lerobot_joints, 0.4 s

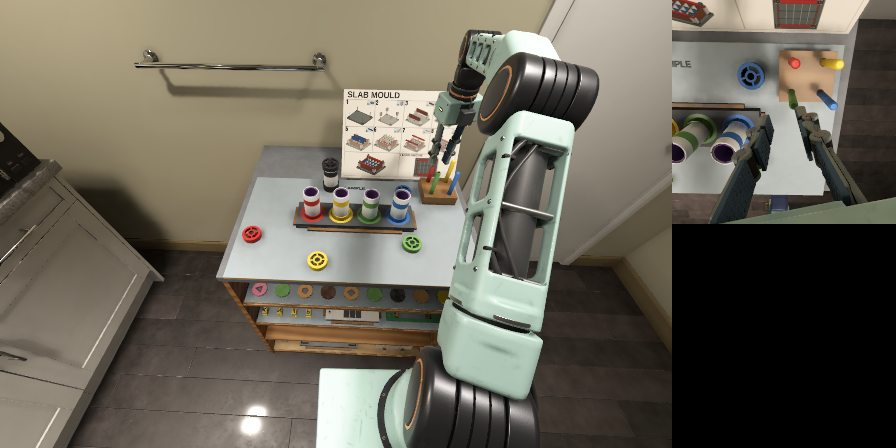R joints 19 51 10 53 -8 77 -25, 658 -157 196, -1 0 -100, 25 -97 0, 32. Torso joints 394. Base. Camera -3 136 686, 64 1 -77, 2 -100 0
{"j1.pos": 18.6, "j2.pos": 51.4, "j3.pos": 9.9, "j4.pos": 53.0, "j5.pos": -7.9, "j6.pos": 76.6, "j7.pos": -25.0, "grip.pos": 23, "t1.pos": 394.5, "forward.pos": 0.0, "left.pos": 0.0, "turn_left.pos": 0.0}

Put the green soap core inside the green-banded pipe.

{"j1.pos": 19.1, "j2.pos": 53.9, "j3.pos": 9.3, "j4.pos": 51.0, "j5.pos": -7.9, "j6.pos": 75.8, "j7.pos": -24.5, "grip.pos": 23, "t1.pos": 394.5, "forward.pos": 0.0, "left.pos": 0.1, "turn_left.pos": 0.0}
